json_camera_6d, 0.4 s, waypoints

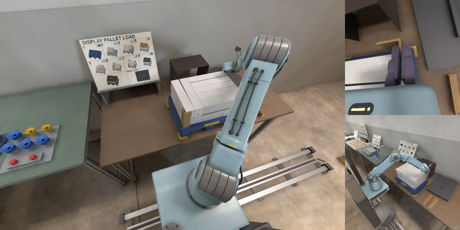R 357 -311 860, -26 -16 95, 96 -19 22, 3. Base. Camera 770, 0 -60 -80
{"arm": {"position": [0.357, -0.311, 0.860], "rotation": [-0.150, -0.968, -0.201, 0.955, -0.194, 0.223], "gripper": 0.003}, "base": [0.000, 0.000, 0.000]}

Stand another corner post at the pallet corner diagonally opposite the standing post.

{"arm": {"position": [0.353, -0.303, 0.857], "rotation": [-0.169, -0.956, -0.239, 0.956, -0.218, 0.194], "gripper": 0.000}, "base": [0.000, 0.000, 0.000]}
